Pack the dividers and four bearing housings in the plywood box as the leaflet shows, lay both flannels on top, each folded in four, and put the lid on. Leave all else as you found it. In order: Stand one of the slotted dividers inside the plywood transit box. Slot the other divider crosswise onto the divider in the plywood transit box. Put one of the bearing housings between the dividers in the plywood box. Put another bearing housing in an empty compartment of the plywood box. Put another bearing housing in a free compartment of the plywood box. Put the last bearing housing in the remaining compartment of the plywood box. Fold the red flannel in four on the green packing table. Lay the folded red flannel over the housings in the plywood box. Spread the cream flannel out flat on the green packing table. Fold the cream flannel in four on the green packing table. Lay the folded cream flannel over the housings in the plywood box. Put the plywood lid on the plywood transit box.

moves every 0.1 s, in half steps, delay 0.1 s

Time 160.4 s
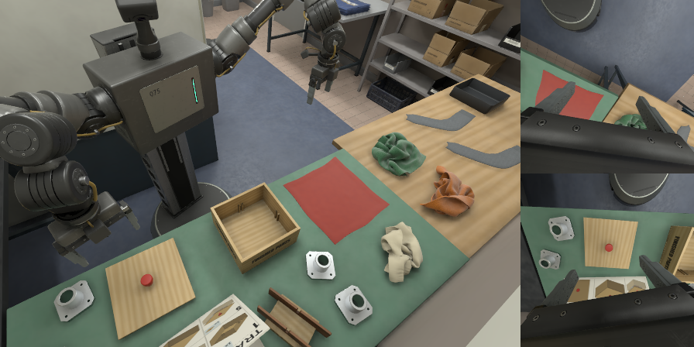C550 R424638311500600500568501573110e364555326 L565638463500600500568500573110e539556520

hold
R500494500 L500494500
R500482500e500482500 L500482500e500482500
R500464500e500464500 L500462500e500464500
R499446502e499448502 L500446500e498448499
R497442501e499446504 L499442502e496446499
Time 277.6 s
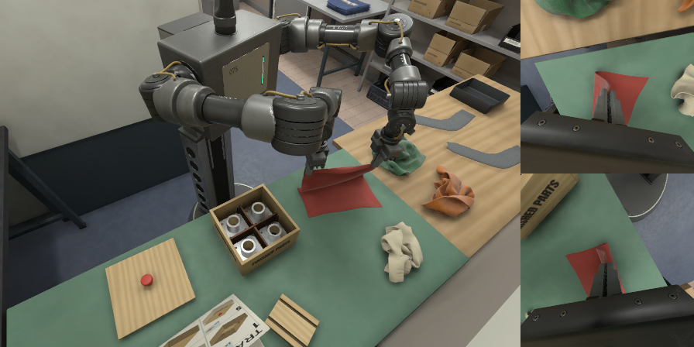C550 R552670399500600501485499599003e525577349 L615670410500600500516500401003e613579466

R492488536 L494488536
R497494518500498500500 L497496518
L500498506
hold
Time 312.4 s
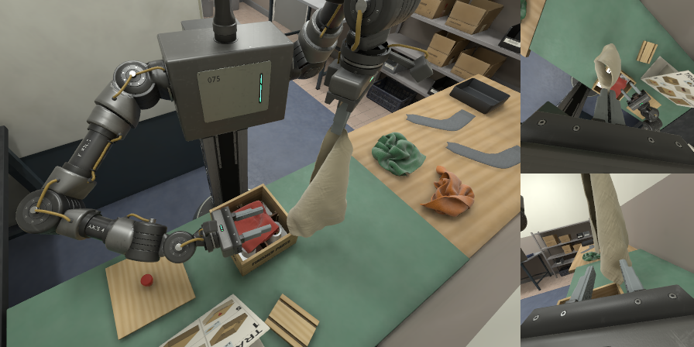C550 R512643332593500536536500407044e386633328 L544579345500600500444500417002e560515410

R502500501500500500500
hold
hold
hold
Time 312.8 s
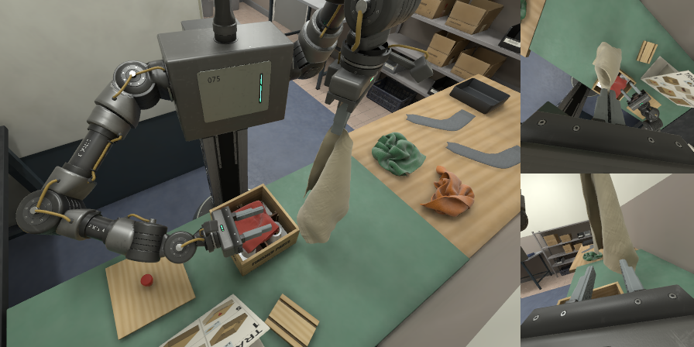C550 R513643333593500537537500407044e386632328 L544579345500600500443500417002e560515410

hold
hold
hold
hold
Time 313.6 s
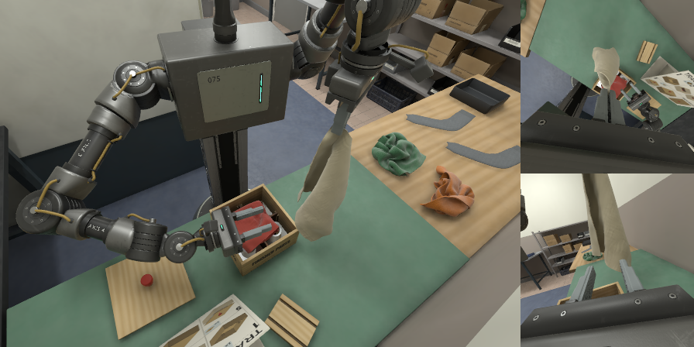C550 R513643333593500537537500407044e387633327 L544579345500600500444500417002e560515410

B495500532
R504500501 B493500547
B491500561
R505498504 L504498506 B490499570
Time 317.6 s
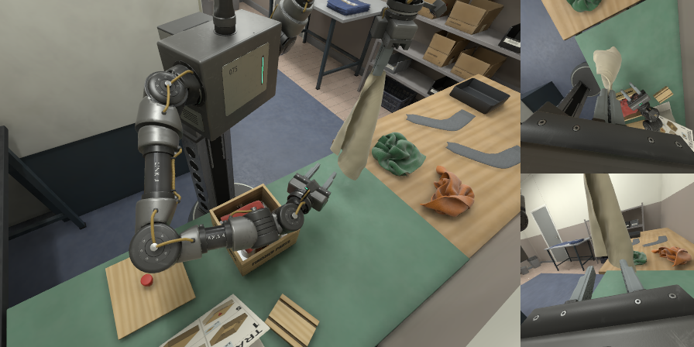C550 R559643375562500578578500438044e452633307 L580579401500600500493500400002e561515466

hold
hold
hold
hold
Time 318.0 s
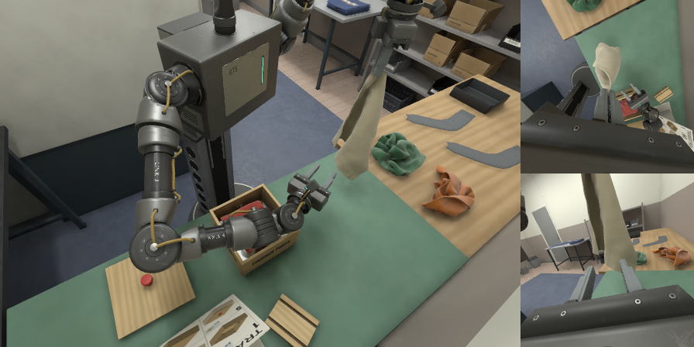C550 R559643375562500578578500438044e452633307 L580579401500600500493500400002e561515466

hold
hold
hold
hold
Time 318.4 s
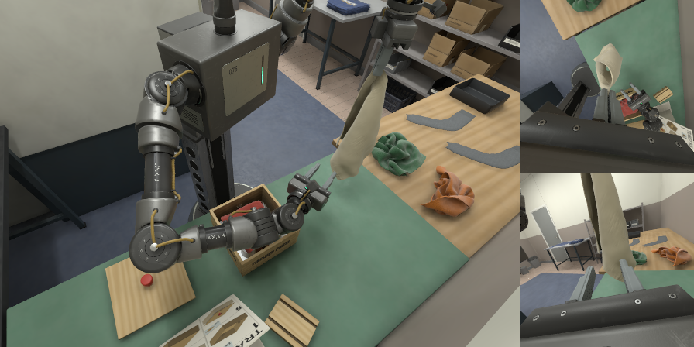C550 R559643375562500578578500438044e452633307 L580579401500600500493500400002e561515466

hold
hold
hold
hold
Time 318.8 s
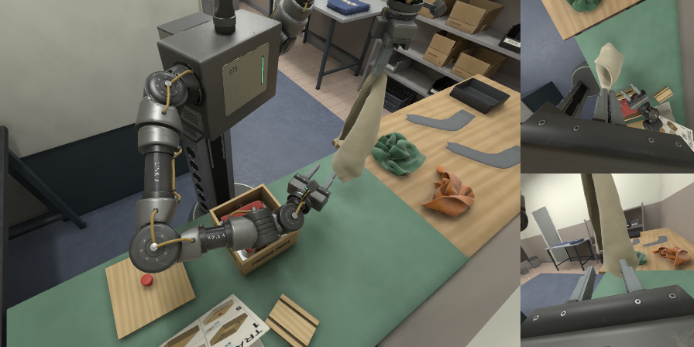C550 R559643375562500578578500438044e452633307 L580579401500600500493500400002e561515466

hold
hold
hold
hold
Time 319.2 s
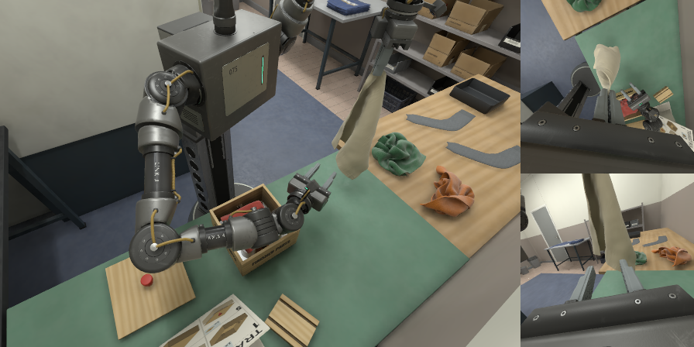C550 R559643375562500578578500438044e452633307 L580579401500600500493500400002e561515466

hold
hold
hold
hold
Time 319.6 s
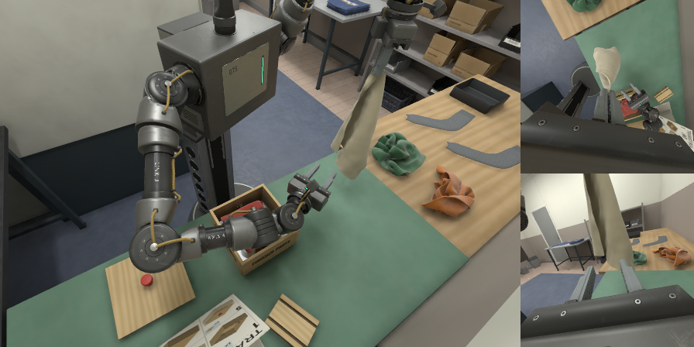C550 R559643375562500578578500438044e452633307 L580579401500600500493500400002e561515466

hold
hold
hold
hold
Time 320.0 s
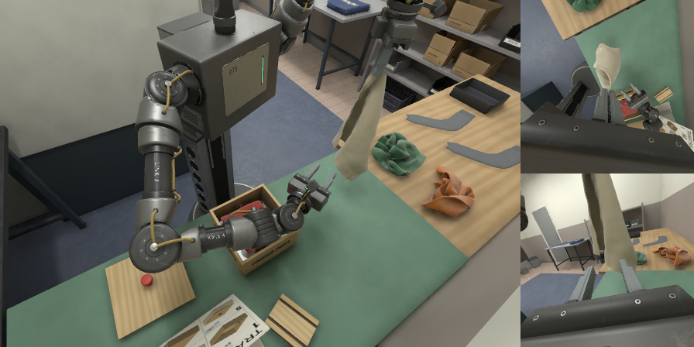C550 R559643375562500578578500438044e452633307 L580579401500600500493500400002e561515466

hold
hold
hold
hold
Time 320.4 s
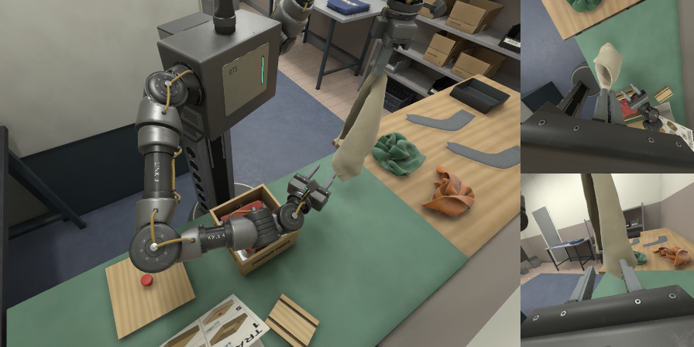C550 R559643375562500578578500438044e452633307 L580579401500600500493500400002e561515466

hold
hold
hold
hold
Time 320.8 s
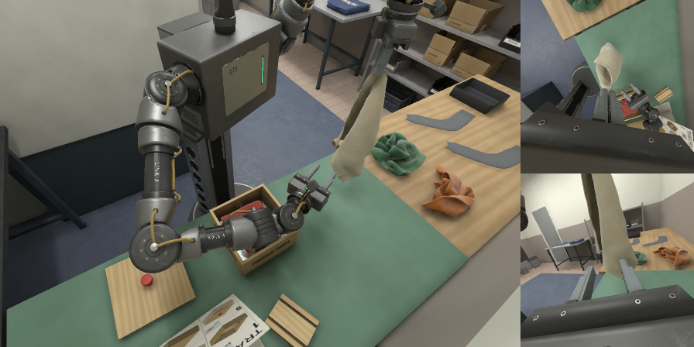C550 R559643375562500578578500438044e452633307 L580579401500600500493500400002e561515466

hold
hold
hold
hold
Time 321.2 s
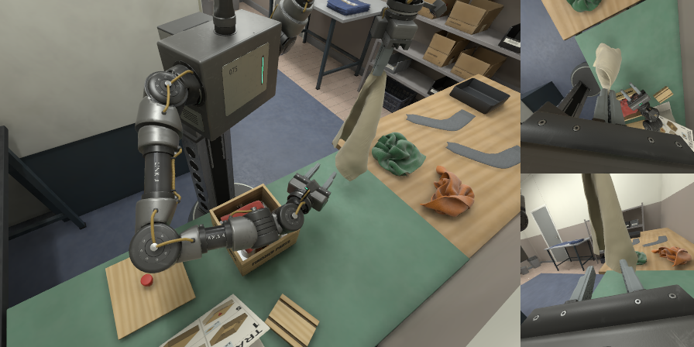C550 R559643375562500578578500438044e452633307 L580579401500600500493500400002e561515466

hold
hold
hold
hold
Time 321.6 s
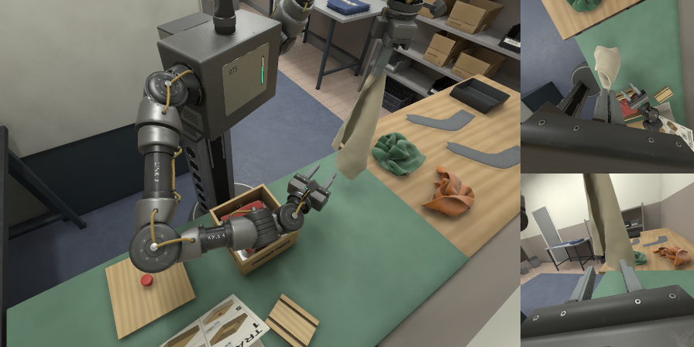C550 R559643375562500578578500438044e452633307 L580579401500600500493500400002e561515466

hold
hold
hold
hold
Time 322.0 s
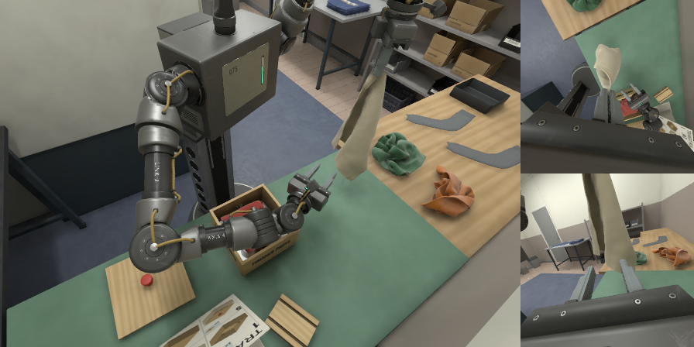C550 R559643375562500578578500438044e452633307 L580579401500600500493500400002e561515466

hold
hold
hold
hold
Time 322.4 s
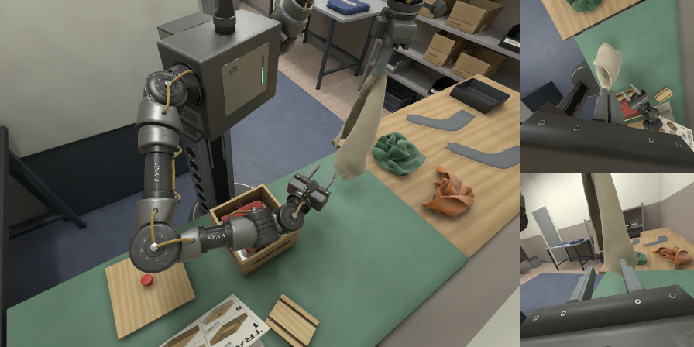C550 R559643375562500578578500438044e452633307 L580579401500600500493500400002e561515466

hold
hold
hold
hold
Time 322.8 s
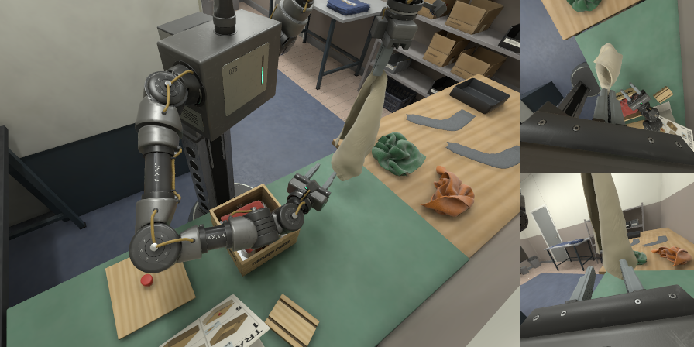C550 R559643375562500578578500438044e452633307 L580579401500600500493500400002e561515466

hold
hold
hold
hold
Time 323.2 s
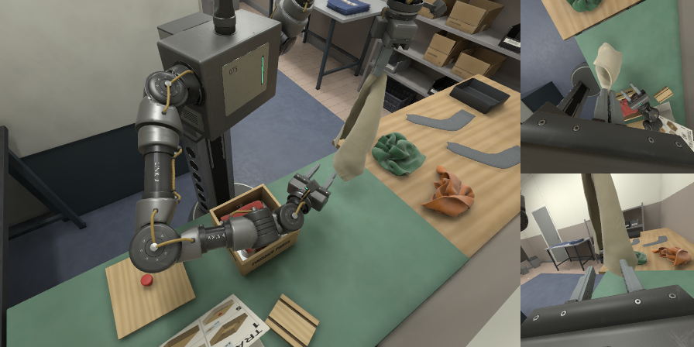C550 R559643375562500578578500438044e452633307 L580579401500600500493500400002e561515466

hold
hold
hold
hold
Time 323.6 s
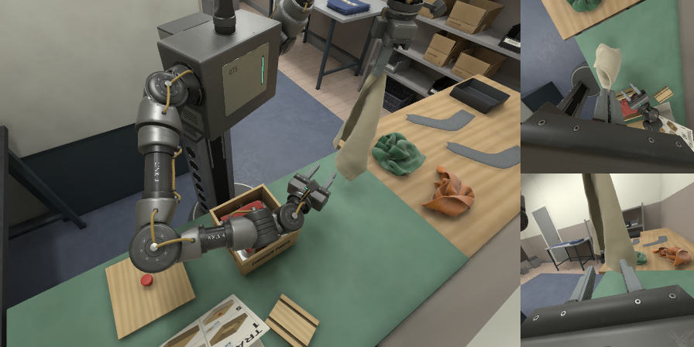C550 R559643375562500578578500438044e452633307 L580579401500600500493500400002e561515466

hold
hold
hold
hold
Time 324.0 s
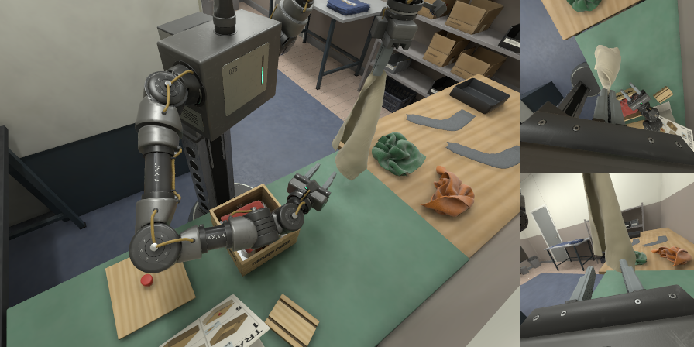C550 R559643375562500578578500438044e452633307 L580579401500600500493500400002e561515466

L500500500500498500500
L500500500500492500500
L500500500500482500500
L500500500500464500500
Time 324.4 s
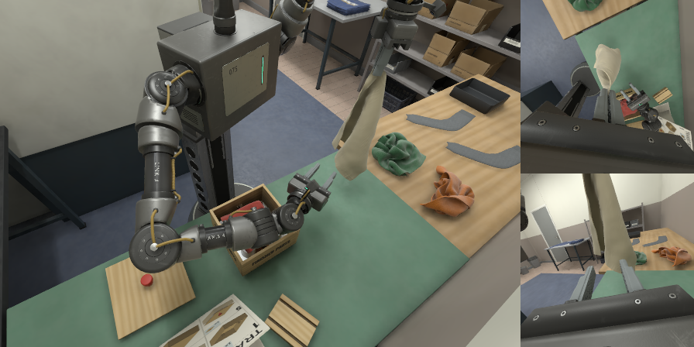C550 R559643375562500578578500438044e452633307 L580579401500600500497500400002e561515466

L499500502500446500500e500500500
L499500502500428500500
R499498504500500500503 L499498502500418500500e496498500
R494490515500502500500 L500498500500408500500e498498499
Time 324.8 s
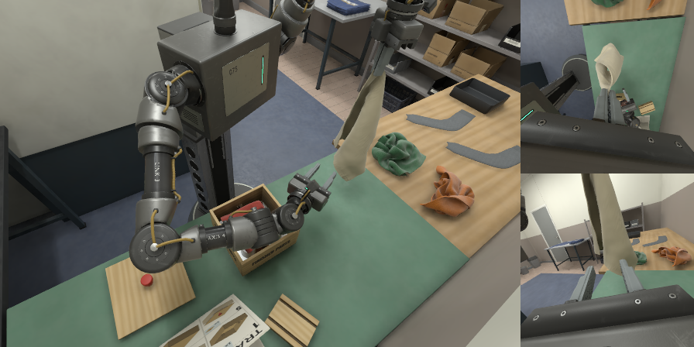C550 R559643375562500578578500438044e452633307 L580579401500600500531500405002e562515466

R487478532500504500500 L500500500500404500500e496498499
R478462556500506500500 L500500500500402500500e498500499
R470450574500508500500 L499500502500408500500e498500499
R469446578501510498500 L499498502500418500500
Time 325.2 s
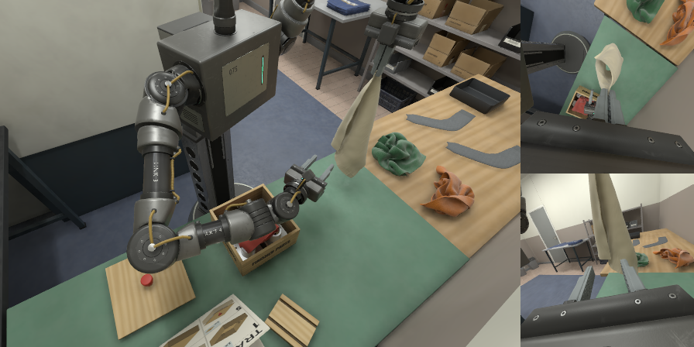C550 R556639382564501577577500436047e451632307 L580579401500600500580500440002e561515465

R472452570501508498500 L499500502500432500500e503502499
R478466554500506500500 L500500500500450500500
R485476537 L503500499500466500500e492496503
R493488519500502500500
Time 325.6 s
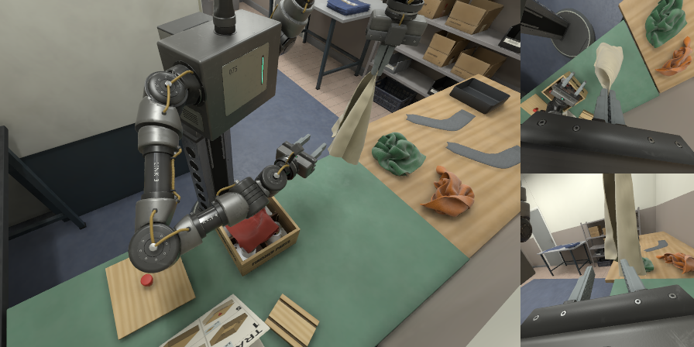C550 R551631394568500573573500432047e452633307 L580579401500600500597500477002e562515465

hold
L497500501500498500500
hold
hold
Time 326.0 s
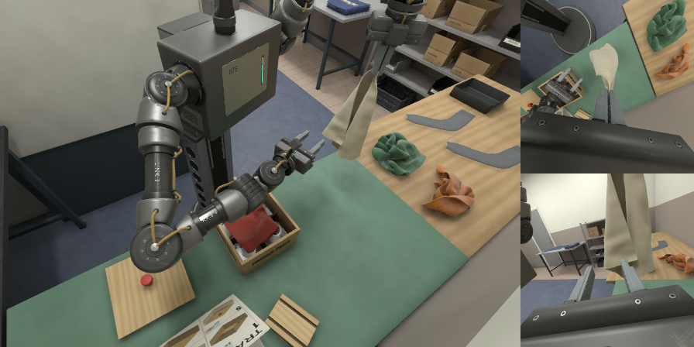C550 R551630396568500573573500432047e453633307 L580579401500600500598500482002e561515465

hold
hold
hold
hold
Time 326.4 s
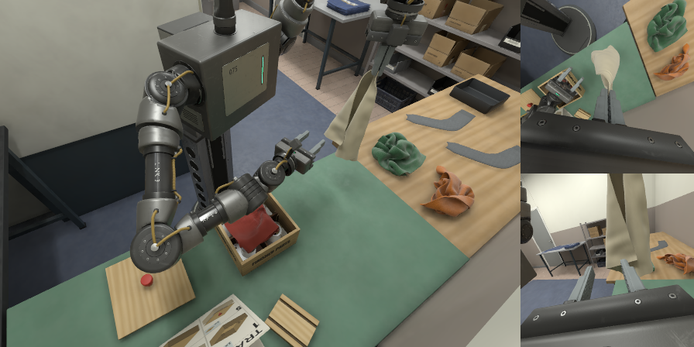C550 R551630396568500573573500432047e453633308 L580579401500600501598500482002e561515465

hold
hold
hold
hold
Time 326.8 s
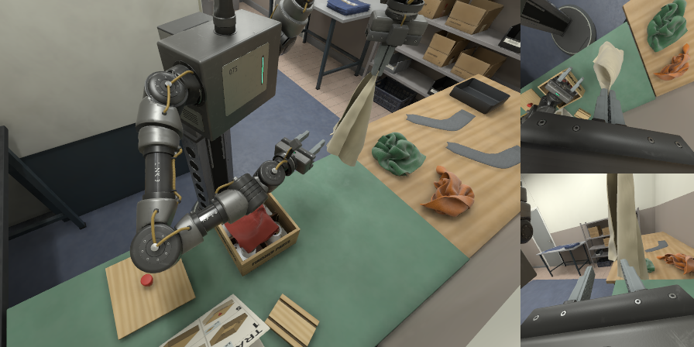C550 R551630396568500573573500432047e453633308 L580579401500600501598500482002e561515465

hold
hold
hold
hold
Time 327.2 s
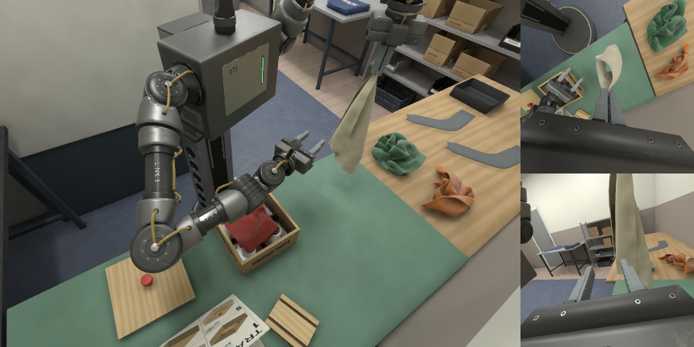C550 R551630396568500573573500432047e453633308 L580579401500600501598500482002e561515465

hold
hold
hold
hold
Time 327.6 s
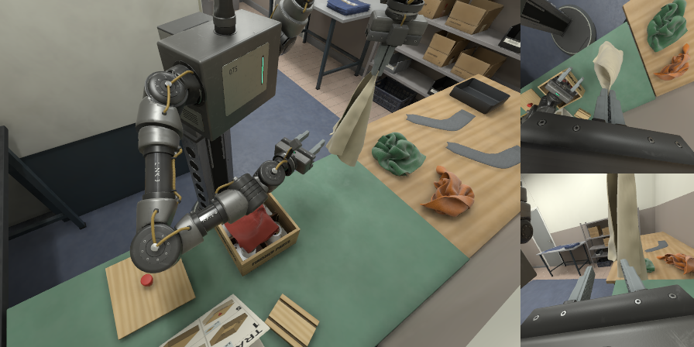C550 R551630396568500573573500432047e453633307 L580579401500600501598500482002e561515465

hold
hold
hold
hold
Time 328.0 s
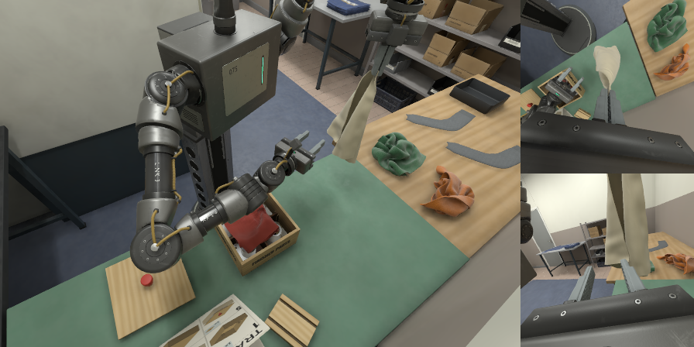C550 R551630396568500573573500432047e453633308 L580579401500600501598500482002e561515465

hold
hold
hold
hold
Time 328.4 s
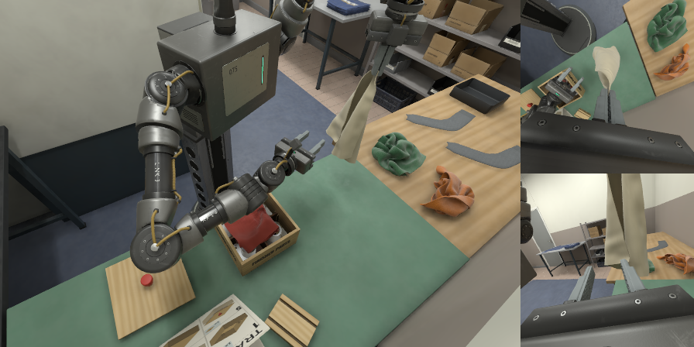C550 R551630396568500573573500432047e453633308 L580579401500600501598500482002e561515465

hold
hold
hold
hold
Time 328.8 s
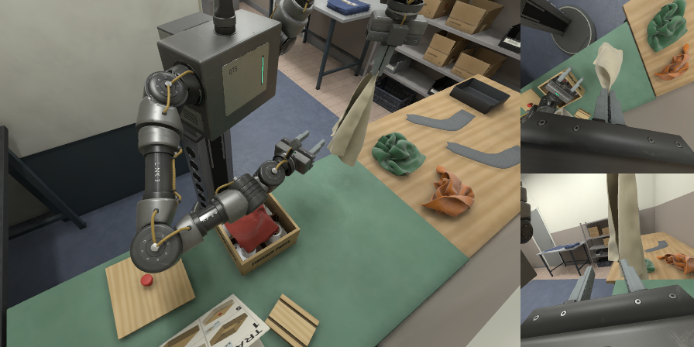C550 R551630396568500573573500432047e453633308 L580579401500600501598500482002e561515465

hold
hold
hold
hold
